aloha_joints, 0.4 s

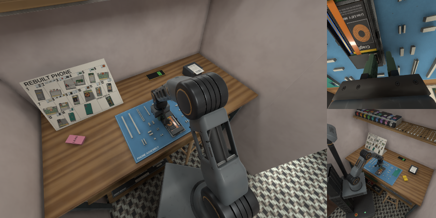R joints -35 38 101 0 41 -5, 444 269 44, 1 0 -100, -65 76 -1, 24. Torso joints 526. Base. Head 10 53. Camera 12 178 696, 60 10 -80, 17 -99 0
[-0.613, 0.669, 1.763, -0.008, 0.708, -0.091, 0.26, 0.526, 0.000, 0.000, 0.000, 0.168, 0.920]

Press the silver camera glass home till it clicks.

[-0.611, 0.701, 1.761, -0.003, 0.683, -0.099, 0.26, 0.525, 0.000, 0.000, 0.000, 0.167, 0.920]
